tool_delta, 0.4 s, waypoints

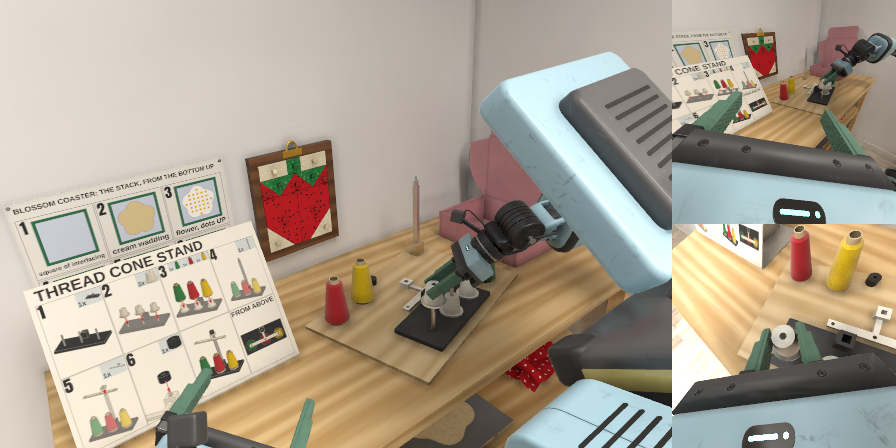R 160 503 795, -76 64 7, 9 0 100, 33. L -119 367 380, 17 7 98, 95 27 -18, 110. Base. Camera 633, -3 40 92, 100 8 0

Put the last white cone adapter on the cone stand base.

R491499509500500500467 L500500500 B500500500
